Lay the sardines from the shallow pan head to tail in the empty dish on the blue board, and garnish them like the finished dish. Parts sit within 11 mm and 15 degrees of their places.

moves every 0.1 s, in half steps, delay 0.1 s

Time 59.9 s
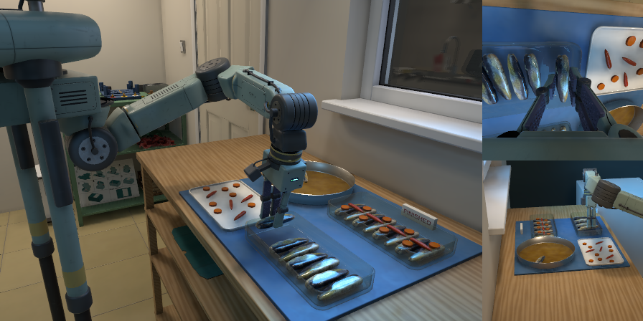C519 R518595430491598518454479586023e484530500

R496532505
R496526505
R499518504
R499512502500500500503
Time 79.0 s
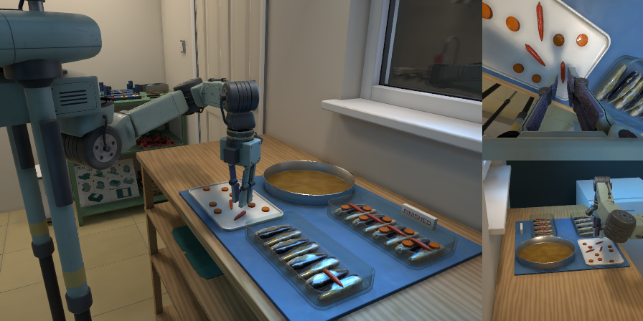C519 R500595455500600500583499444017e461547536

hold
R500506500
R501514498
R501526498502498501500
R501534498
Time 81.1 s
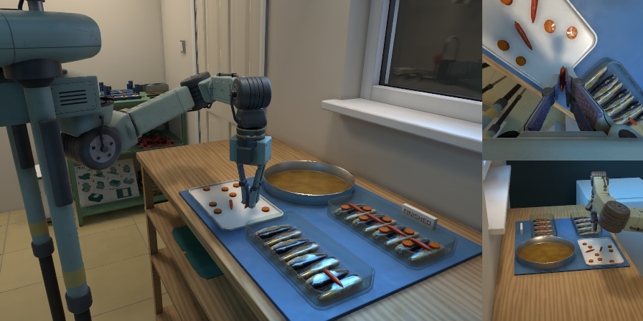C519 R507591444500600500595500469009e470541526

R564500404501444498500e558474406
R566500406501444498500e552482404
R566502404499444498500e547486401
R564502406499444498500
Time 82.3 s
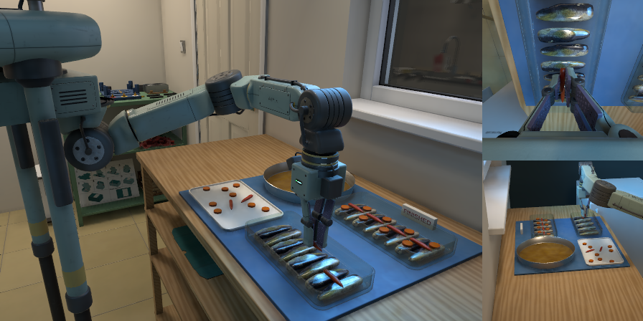C519 R535591403500600501588500547009e492535482

R502506501
R502514501
R500526500
R500534500498498499500
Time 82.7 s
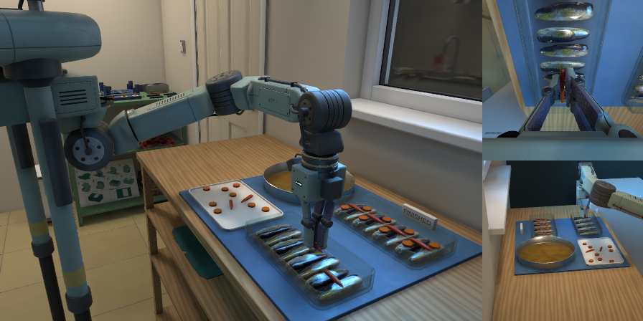C519 R535592403500600500589500546009e492536482

R500534500
R500528500500500500500
R500518500
R500510500500500500505
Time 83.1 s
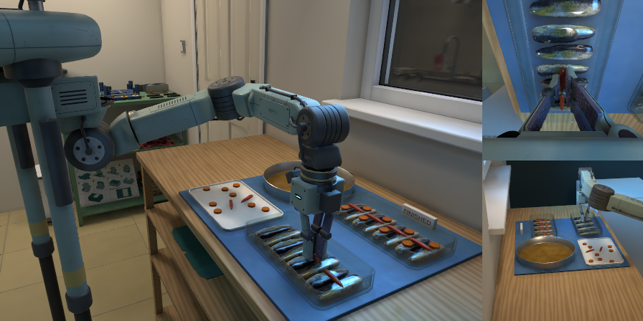C519 R535598403500600500588500547009e493539483

R500506500
hold
R500500500
R500498500
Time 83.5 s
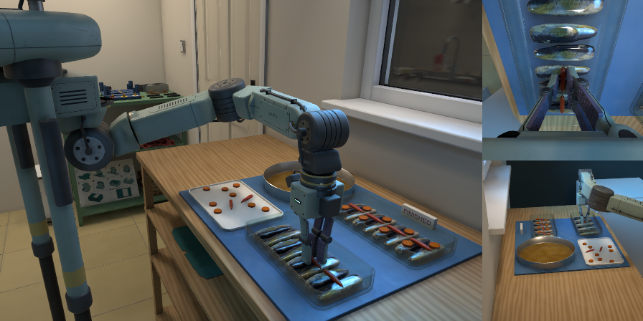C519 R535600403500600500588500547014e493540483

R500486500e497486497
R497472503500502500500
R485456525500504500500
R469452550500508500500
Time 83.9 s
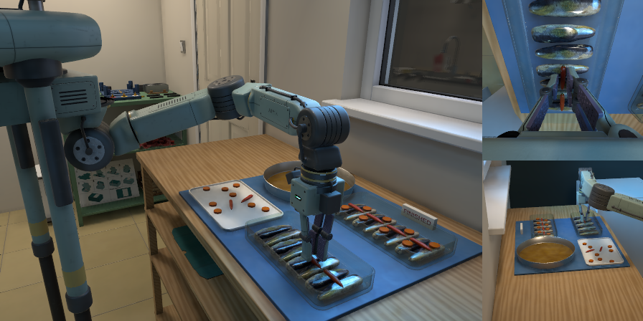C519 R535597403500600500588500547014e492538483

R456464577500514500500e467476580
R443484592500518500503e458482596
R439496599499518502500e452492605
R438500601501518502500e447498601
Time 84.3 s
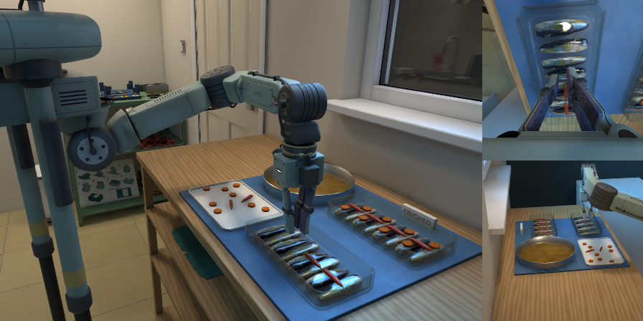C519 R526590417501600500592499539015e486534499

R438502601501518502500e441504598
R436502602501518502500e433508598
R436500601499518502500e426508592
R436502601501518502500
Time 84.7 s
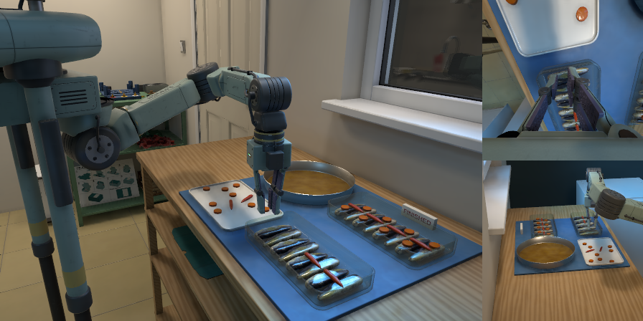C519 R513590438501600500596499527017e473534519

R438502601501518502500
R438504601501518502500e411526579
R445510593500516500500e413526567
R454516574500514500500e423524553
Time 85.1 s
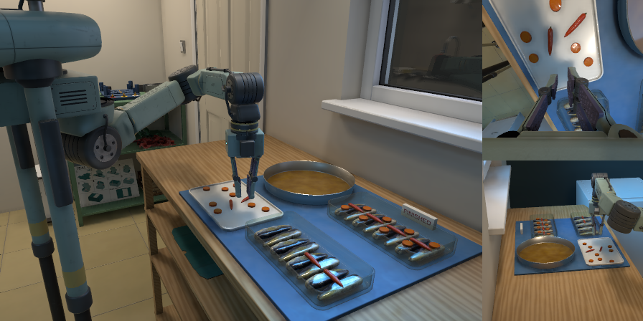C519 R501590459500600500599500514017e456538537

R470522548e452524532
R482522526501504502500
R493514509
hold
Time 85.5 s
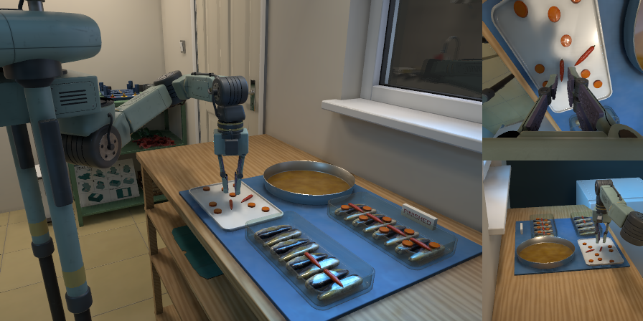C519 R494595470500600500600500508017e444543545

hold
hold
R500506500
R500516500
R500526500500502500500
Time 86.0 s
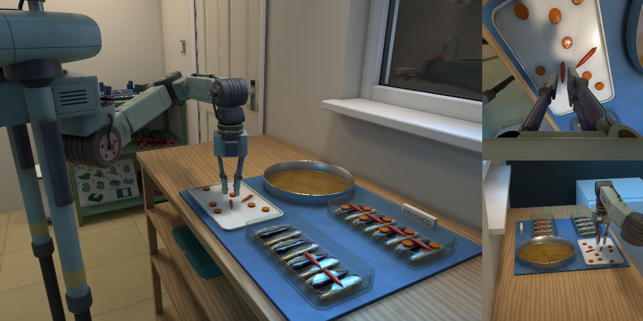C519 R493595470500600500600500508017e444543545

R499534502
R499532502
R500526500
R500520500
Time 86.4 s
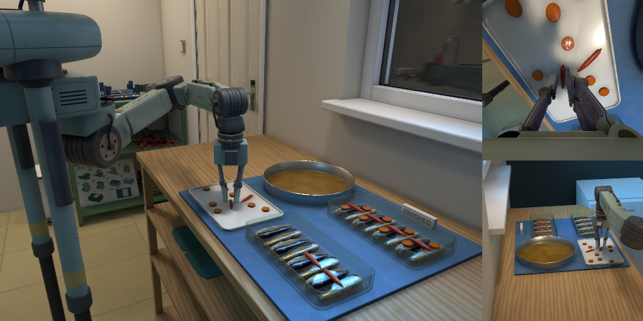C519 R493601470500600500600500507017e445547546

R500512500
hold
R500502500500500500492
hold
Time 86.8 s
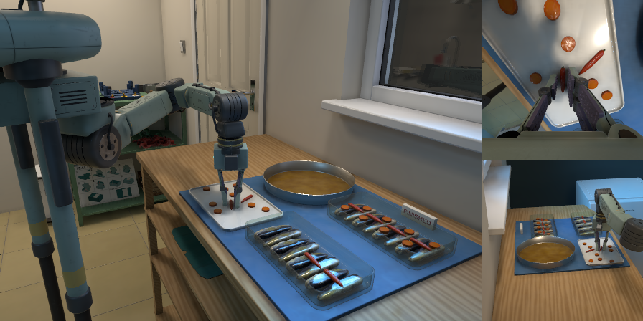C519 R493604470500600500600500507017e445548546

hold
R500502500
R500500500
R500488500e499488498
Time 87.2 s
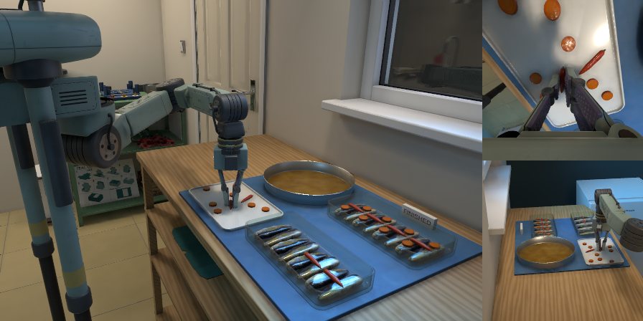C519 R493604470500600500600500507009e445548546

R501472496e499480498
R510448486500494500500e512466487
R521434469500488500500e530458473
R537444442500484500500e562456451
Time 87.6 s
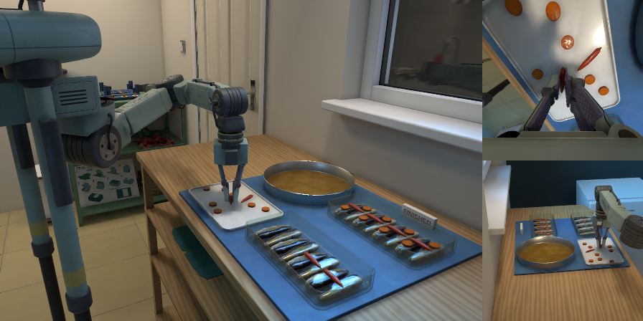C519 R494598469500600500600500508009e446544545

R552466417500480500500e582460436
R560486405500478500500e590468425
R563496401500478500500e590474417
R562500403500478500500e582482415
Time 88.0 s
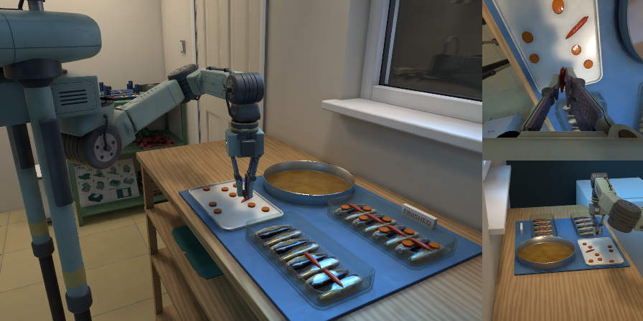C519 R504590454500600500598500522009e461536533

R562500403499478498500e571486416
R563502401499478498500e567490409
R562502405499480498500e561496409
R558502412500480500500e553500413
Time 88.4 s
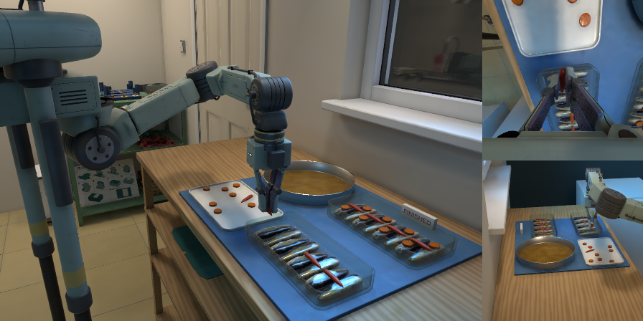C519 R516590434500600500593500536009e476533515

R548502426501484498500e540502426
R534502447499490498500e527506447
R521504469e515504469
R511504489
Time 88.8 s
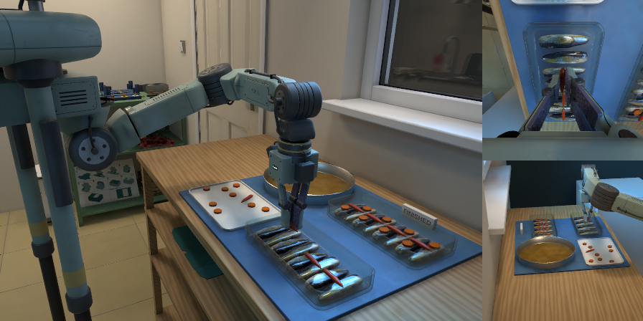C519 R526590418500600500589500546009e485533499

R503502497
hold
hold
R500508500
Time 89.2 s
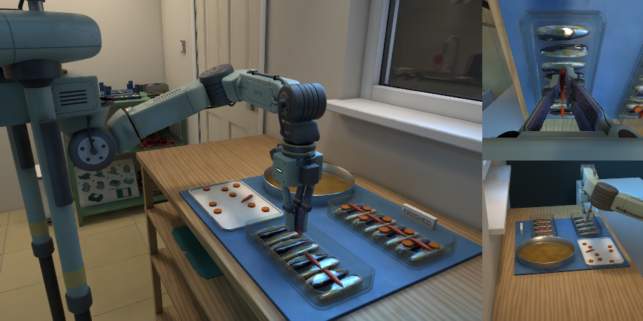C519 R528591417500600500588500547009e486533497

R500516500
R500526500
R500532500
R500534500
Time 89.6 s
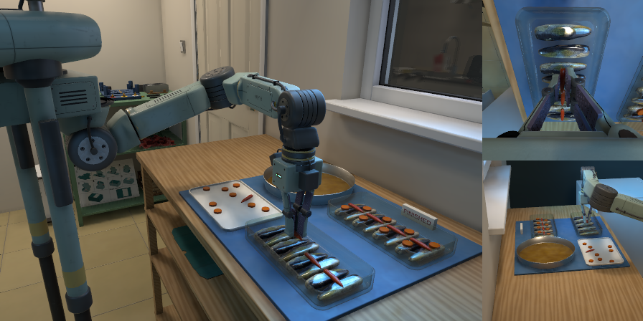C519 R528594417500600500588500547009e487535498

R500528500
R500518500
R500510500500500500505
R500504500
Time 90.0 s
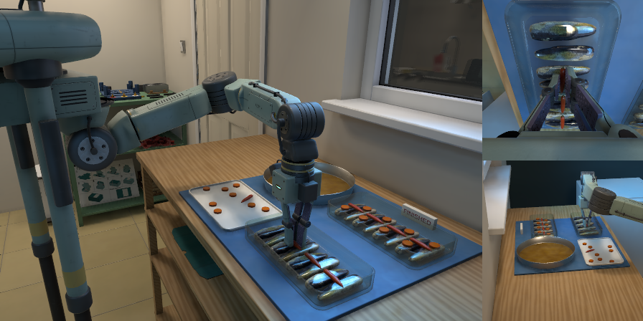C519 R528599417500600500588500547009e488538498

hold
hold
R500498500
R500486500e497486497
R499472504500502500500
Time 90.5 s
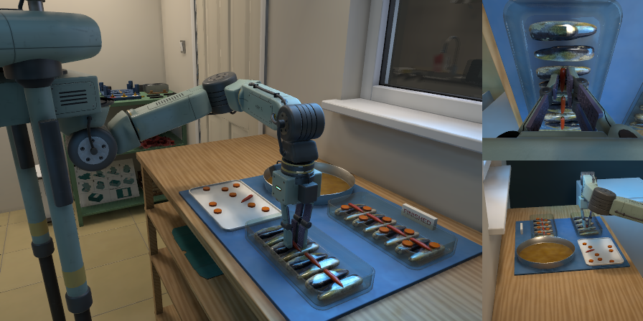C519 R528600417500600500588500547014e487537498

R490458526500514500500
R480452555500528500500
R468464584500544500500e458492575
R462484599500554500503e450504590
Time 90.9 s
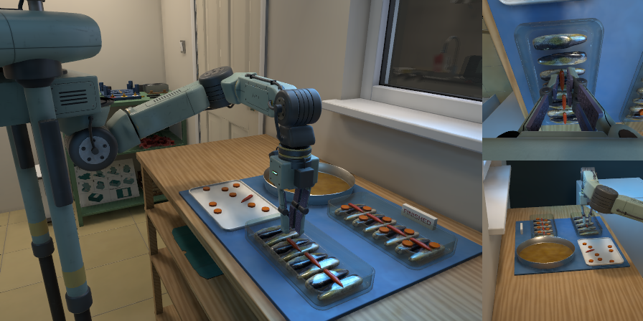C519 R526592422500600500593500538014e484535503

R458498611502558501500e442514596
R460500611501558502500e439522593
R458502611501558502500e433530589
R458502613501560502500e426532587
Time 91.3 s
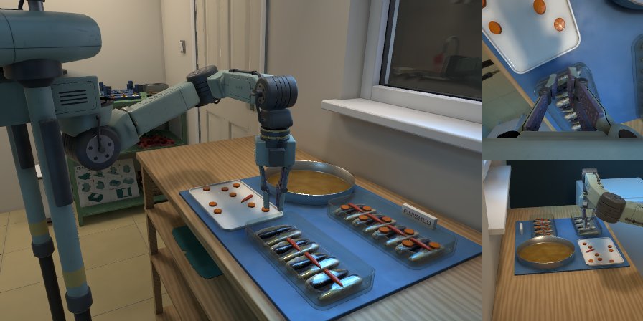C519 R518590443501600500600499500017e473537522

R459502609500560500500e421534580
R459504609500558500500e420536571
R464510598501552502500e424536562
R470518585501544502500
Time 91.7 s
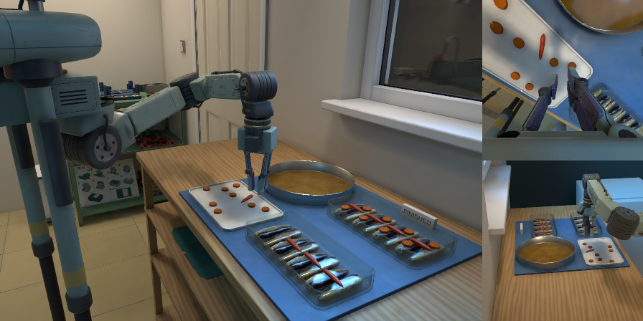C519 R509590466501600499591499459017e457544539

R480520555502528501500
R488520528
R495514509502502501500
hold
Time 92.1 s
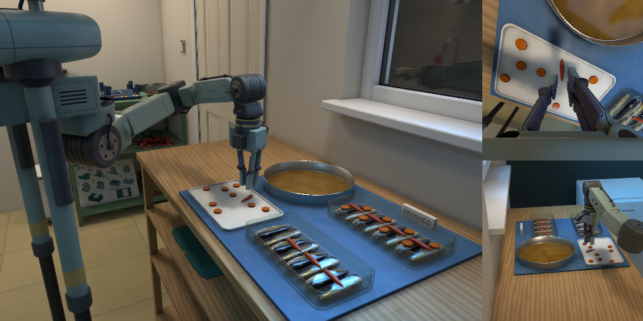C519 R504594478501600500580499441017e446550546

hold
hold
R502506501
R502516501
